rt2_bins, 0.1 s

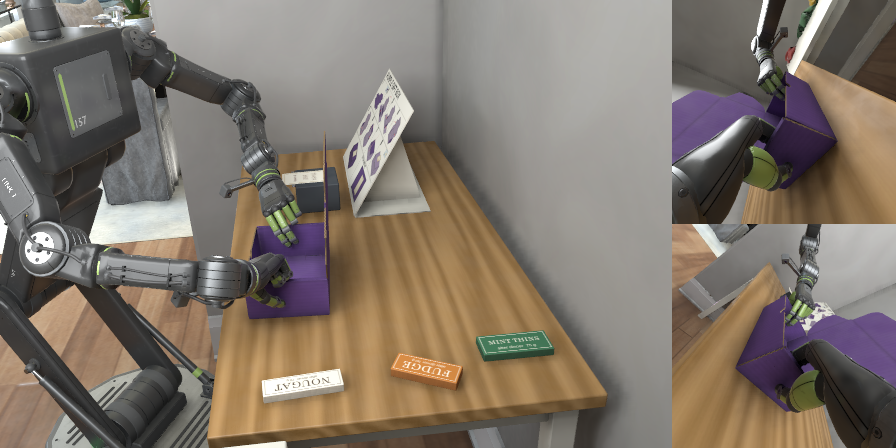R 552 -131 42, 30 40 -87, -33 90 30, 5, tips 14 39 123, 23 58 124, 7 60 125, -9 43 56, -22 42 51. L 475 89 43, 53 -13 -84, -34 87 -35, 6, tips 13 -36 123, 22 -56 123, 5 -57 125, -10 -43 55, -22 -42 50. Base. Camera 1047 -1017 701, -34 82 -45, 93 36 -6

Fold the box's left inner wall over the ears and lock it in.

0 128 128 128 128 128 128 255 128 128 128 128 128 128 128 128 128 128 128 128 128 128 128 128 128 126 129 128 128 254 128 128 128 128 127 128 128 127 128 128 128 128 128 128 128 128 128 128
